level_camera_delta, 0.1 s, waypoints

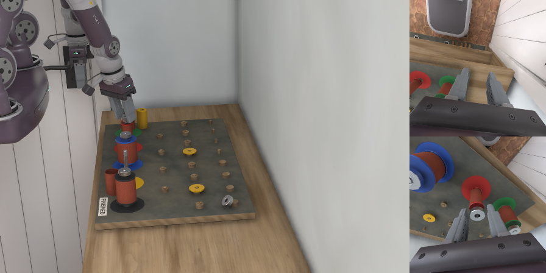R -244 675 1747, 15 97 18, -78 1 62, 39. L -398 635 1941, 0 100 1, -10 -1 100, 38. Base. Camera 798, -1 39 92, 100 2 0

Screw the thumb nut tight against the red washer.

R501502501483499514500 L500500499500500500500 B500500500
